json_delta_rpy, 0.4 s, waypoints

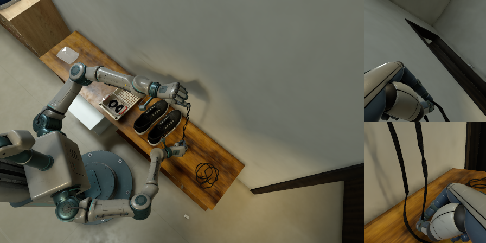R 679 -54 444, 53 52 -67, 75 -65 8, 0, tips 16 45 123, 17 55 121, 6 37 84, -8 28 65, -17 31 57. L 679 -50 998, 65 -65 -41, -28 29 -91, 0, tips 15 -42 123, 19 -50 119, 7 -34 72, -8 -29 64, -17 -31 57. Camera 466 -383 1849, 18 31 -94, 91 -42 4

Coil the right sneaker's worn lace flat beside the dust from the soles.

{"right": {"position": {"x": 1.3, "y": -2.8, "z": 7.7}, "thumb": {"thumb_x": 1.0, "thumb_y": 19.5, "thumb_z": -9.0}, "index": {"index_x": 2.0, "index_y": -13.5, "index_z": -5.0}, "middle": {"middle_x": 0.6, "middle_y": -1.9, "middle_z": -4.0}, "ring": {"ring_x": -0.4, "ring_y": 0.9, "ring_z": -2.6}, "little": {"little_x": 0.5, "little_y": 0.2, "little_z": 0.6}}, "left": {"position": {"x": -0.1, "y": 0.0, "z": 0.0}, "thumb": {"thumb_x": 2.9, "thumb_y": -23.2, "thumb_z": -10.8}, "index": {"index_x": 1.0, "index_y": 16.2, "index_z": -8.0}, "middle": {"middle_x": -0.1, "middle_y": 0.5, "middle_z": -1.0}, "ring": {"ring_x": -0.3, "ring_y": -0.2, "ring_z": -1.2}, "little": {"little_x": 0.5, "little_y": 0.0, "little_z": 0.3}}}
